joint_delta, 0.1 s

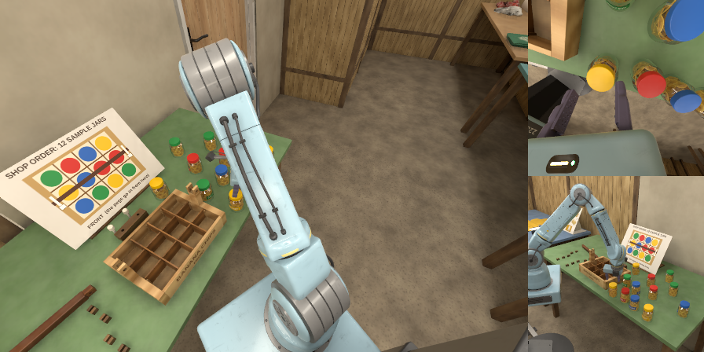R joints -2 38 -23 118 40 40 50, 509 -84 124, 10 18 -98, 87 -50 0, 58. Torso joints 526. Base. Camera 5 140 752, 55 -38 -75, -57 -82 0

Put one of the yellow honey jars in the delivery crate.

R518519525506541472474500 B500500500
